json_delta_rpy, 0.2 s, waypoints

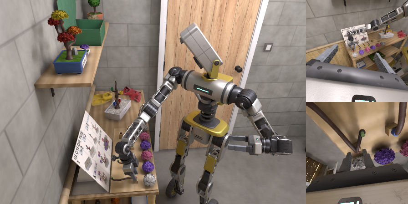R 551 -111 62, -18 24 -95, -81 -58 1, 34. L 327 275 384, 35 -92 -19, -91 -28 -31, 110. Base. Camera 1139 466 1034, -67 -54 -51, -64 77 3

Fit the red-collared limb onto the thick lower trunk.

{"right": {"position": {"x": -1.9, "y": 2.4, "z": -12.0}}, "left": {"position": {"x": 0.0, "y": -0.1, "z": 0.0}}}
